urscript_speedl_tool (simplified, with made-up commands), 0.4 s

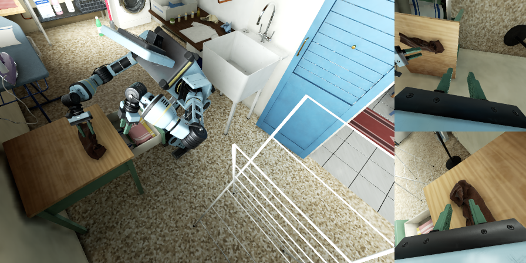R -544 990 656, 36 74 -56, -91 16 -38, 40. L -269 763 547, -36 90 -23, 55 0 -83, 36. Base. Camera 1806, 8 81 59, 100 -10 0

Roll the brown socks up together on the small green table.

right: speedl(in_tool([0.000, 0.000, 0.000, 0.00, 0.00, 0.00]), a=5)
right: rq_move(162)
left: speedl(in_tool([0.000, 0.000, 0.000, 0.00, 0.00, 0.00]), a=5)
left: rq_move(173)
set_base([-0.003, -0.133, -0.002])
